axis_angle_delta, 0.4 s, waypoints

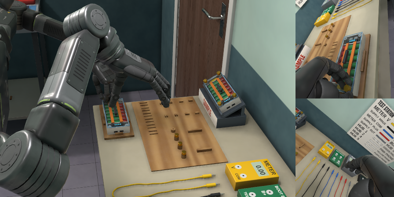R 434 -228 358, 0 0 -100, 100 0 0, 96, tips 15 -12 123, 21 106 124, 4 106 125, -13 107 122, -28 104 102. L 395 309 51, 0 0 -100, -60 80 0, 11, tips 16 -34 124, 24 -60 125, 6 -60 126, -10 -40 64, -21 -39 58. Base. Camera 300 -1028 856, 16 84 -52, 98 -19 0

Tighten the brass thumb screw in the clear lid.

right position: 0.0 0.0 0.0; rotation: 0.84 0.54 -0.09 0.1
left position: 0.0 0.0 0.0; rotation: 0.43 0.57 -0.70 0.1; gripper: 0.0; thumb: 0.2 -2.3 -1.0; index: -0.3 1.2 -0.4; middle: -0.1 1.3 -0.6; ring: 0.0 0.0 -0.1; little: 0.1 0.0 0.0
base: 0.0 0.0 0.0
